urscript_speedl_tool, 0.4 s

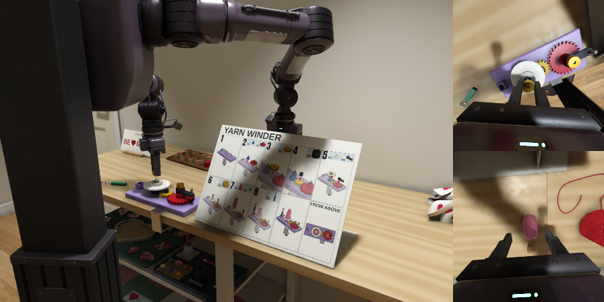R 189 351 1104, -1 100 0, -82 -1 58, 71. L -242 377 1063, 0 100 0, 42 0 -91, 24. Base. Camera 482, 0 28 96, 100 2 0

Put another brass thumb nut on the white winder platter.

speedl(in_tool([0.000, 0.002, 0.000, 0.00, 0.00, 0.00]), a=5) # right
rq_move(91) # right
speedl(in_tool([-0.001, -0.001, 0.007, 0.00, 0.00, -0.01]), a=5) # left
rq_move(219) # left
set_base([0.000, 0.000, 0.000])
